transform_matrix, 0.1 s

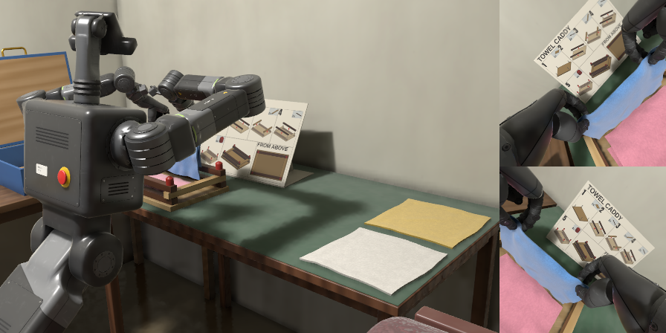R 500 102 934, -1 0 -100, 99 11 0, 1, tips 19 44 122, 25 61 126, 7 60 125, -10 43 56, -22 42 51. L 513 288 934, 0 0 -100, -97 24 0, 0, tips 16 -44 121, 24 -60 125, 5 -57 125, -10 -43 56, -22 -42 51. Base. Camera -673 -1132 1349, 73 62 -29, 64 -77 -3
right matrix: -0.112 0.994 -0.005 0.500 0.994 0.112 0.005 0.102 0.005 -0.005 -1.000 0.934; gripper: 0.001; thumb: 0.019 0.044 0.122; index: 0.025 0.061 0.126; middle: 0.007 0.060 0.125; ring: -0.010 0.043 0.056; little: -0.022 0.042 0.051
left matrix: -0.242 -0.970 0.000 0.513 -0.970 0.242 -0.001 0.288 0.001 0.000 -1.000 0.934; gripper: 0.000; thumb: 0.016 -0.044 0.121; index: 0.024 -0.060 0.125; middle: 0.005 -0.057 0.125; ring: -0.010 -0.043 0.056; little: -0.022 -0.042 0.051
base: 0.000 0.000 0.000

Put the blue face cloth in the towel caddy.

right matrix: -0.112 0.994 -0.005 0.501 0.994 0.112 0.004 0.101 0.004 -0.005 -1.000 0.933; gripper: 0.000; thumb: 0.019 0.065 0.112; index: 0.021 0.045 0.120; middle: 0.006 0.046 0.118; ring: -0.010 0.044 0.055; little: -0.021 0.041 0.051
left matrix: -0.242 -0.970 0.000 0.513 -0.970 0.242 0.001 0.288 -0.001 0.000 -1.000 0.933; thumb: 0.019 -0.064 0.111; index: 0.021 -0.044 0.119; middle: 0.005 -0.046 0.119; little: -0.021 -0.042 0.051
